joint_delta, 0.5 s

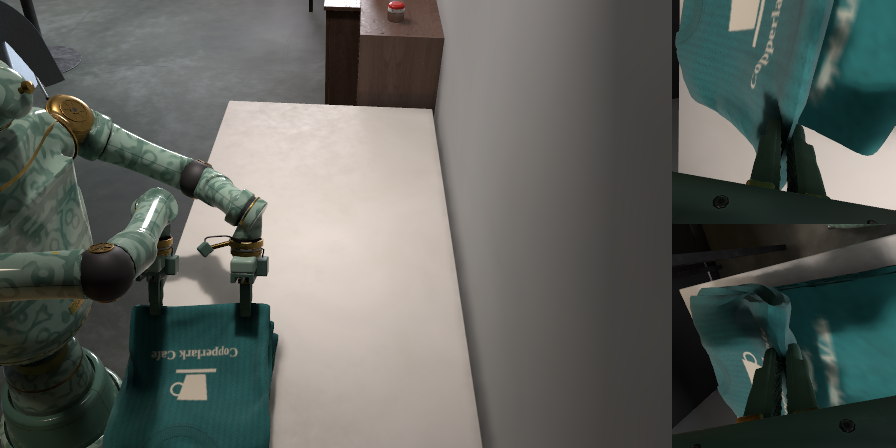R joints 97 -10 -108 97 -130 124 54, 322 16 176, 8 -46 -88, -14 87 -47, 6. L joints 56 23 -49 94 99 -105 -84, 507 53 178, 9 -46 -89, -16 87 -46, 7. Torso joints 368. Base. Camera 857 -807 1168, -15 76 -64, 98 21 2

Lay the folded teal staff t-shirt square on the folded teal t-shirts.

R422413468374477452511498 L430555518505469532415497 T499 B500500500
